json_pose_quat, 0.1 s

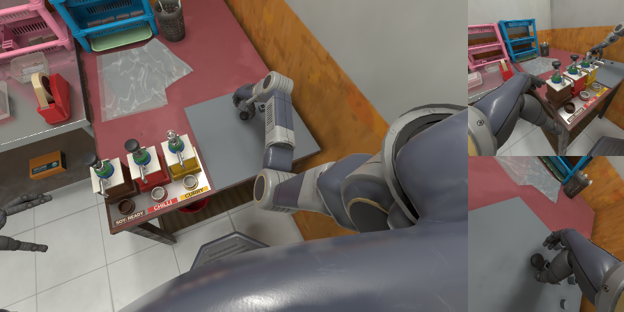R 570 -255 68, -1 1 -100, 96 27 -1, 60, tips 15 9 124, 24 84 125, 6 84 125, -10 40 66, -22 39 59. L 350 374 192, 4 -61 -79, -92 28 -26, 96, tips 15 12 123, 21 -106 124, 4 -106 125, -13 -107 122, -28 -104 102. Base. Head -22 64. Camera 91 -22 764, 40 -16 -90, -37 -93 0
{"right": {"position": [0.570, -0.255, 0.068], "rotation": [0.006, -0.604, -0.797, 0.000], "gripper": 0.060, "thumb": [0.015, 0.009, 0.124], "index": [0.024, 0.084, 0.125], "middle": [0.006, 0.084, 0.125], "ring": [-0.010, 0.040, 0.066], "little": [-0.022, 0.039, 0.059]}, "left": {"position": [0.350, 0.374, 0.192], "rotation": [0.164, 0.530, -0.784, 0.278], "gripper": 0.096, "thumb": [0.015, 0.012, 0.123], "index": [0.021, -0.106, 0.124], "middle": [0.004, -0.106, 0.125], "ring": [-0.013, -0.107, 0.122], "little": [-0.028, -0.104, 0.102]}, "base": [0.000, 0.000, 0.000], "head": [-0.377, 1.118]}

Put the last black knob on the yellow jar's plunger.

{"right": {"position": [0.570, -0.258, 0.061], "rotation": [0.003, -0.605, -0.796, 0.001], "index": [0.023, 0.084, 0.125], "little": [-0.021, 0.039, 0.059]}, "left": {"position": [0.349, 0.374, 0.192]}}
